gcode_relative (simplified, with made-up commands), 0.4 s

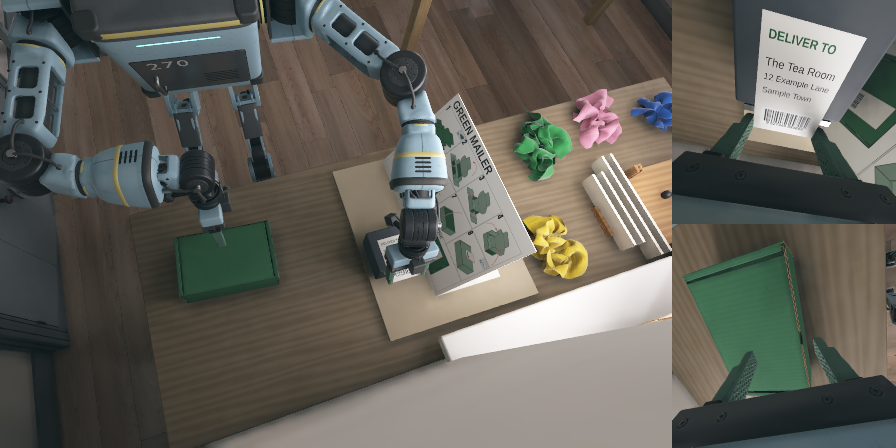R 478 -5 122, 21 0 -98, -98 -3 -21, 74. L 674 423 95, 27 2 -96, -8 100 0, 75. Base. Camera 875 134 1095, -34 14 -93, 21 98 7

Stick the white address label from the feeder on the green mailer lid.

T2 G91 G1 X1.8 Y-0.2 Z6.8 A0.0 B0.0 C0.0 S55.3
